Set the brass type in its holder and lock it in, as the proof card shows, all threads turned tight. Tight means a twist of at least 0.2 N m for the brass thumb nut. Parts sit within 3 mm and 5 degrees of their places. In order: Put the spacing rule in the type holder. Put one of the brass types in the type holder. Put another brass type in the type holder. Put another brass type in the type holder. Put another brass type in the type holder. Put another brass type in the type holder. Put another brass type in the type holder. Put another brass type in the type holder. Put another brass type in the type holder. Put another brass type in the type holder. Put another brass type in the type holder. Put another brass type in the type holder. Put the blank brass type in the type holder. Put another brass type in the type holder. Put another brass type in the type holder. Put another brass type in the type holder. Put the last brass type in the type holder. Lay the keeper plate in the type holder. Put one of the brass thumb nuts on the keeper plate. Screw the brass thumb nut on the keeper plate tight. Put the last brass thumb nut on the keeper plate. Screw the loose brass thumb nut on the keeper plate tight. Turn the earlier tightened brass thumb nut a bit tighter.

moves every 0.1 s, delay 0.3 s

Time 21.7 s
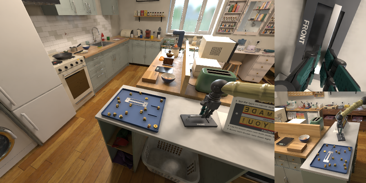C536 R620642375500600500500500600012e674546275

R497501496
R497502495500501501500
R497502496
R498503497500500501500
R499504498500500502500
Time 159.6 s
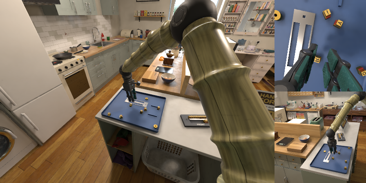C536 R492632411517598491454500411024e540506338

hold
hold
hold
hold
hold
hold
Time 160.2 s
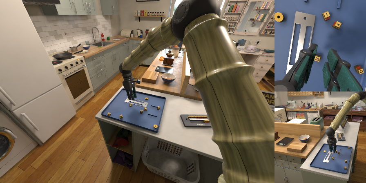C536 R492629411517598491454500411024e540505336

R500502500e504503502
R500510500e507508507
R501520499e510514512
R500525499e511518514
R500522499e509516511
R500511499e505509506
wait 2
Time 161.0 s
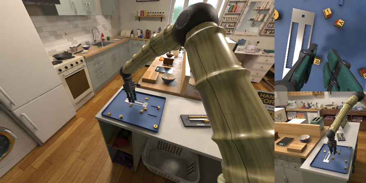C536 R492637411517598491454500411024e544510341

hold
R500501500e495499499
R500503500500501500500e491498498
R499507500501502500500e488499498
R499511500501502500500e487502499
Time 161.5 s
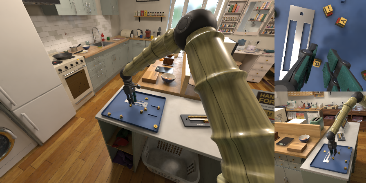C536 R492640410517598491454500411024e546512342

R500513500e488503500
R500512500e489503501
R500507500e489501499
R500504499e490500498
Re494499498
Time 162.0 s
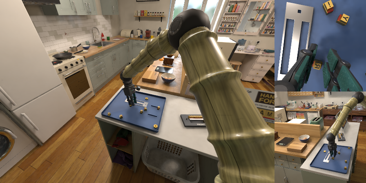C536 R492644411517598491452500413024e540512342

R499500500500500500500
hold
R500500500500500500485
hold
hold
